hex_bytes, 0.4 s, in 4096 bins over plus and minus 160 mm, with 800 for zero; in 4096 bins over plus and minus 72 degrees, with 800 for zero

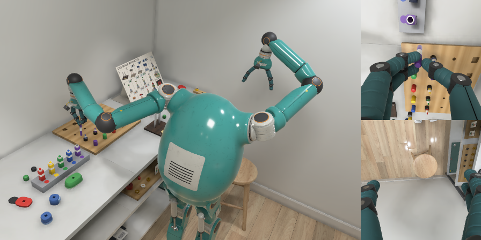R 471 662 1429, 0 100 0, -85 0 52, 126, tips 0 -75 146, 12 74 147, -12 74 147. L -440 910 1304, 2 100 -1, -86 2 51, 1, tips 0 9 146, 12 -9 146, -12 -10 147. Base. Camera 1896, 5 55 84, 100 -9 0

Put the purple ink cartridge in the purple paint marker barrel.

800800800800800800000800800800800800800800800800AA06D38A38077FE800FFF800800800800800800800800800800800800
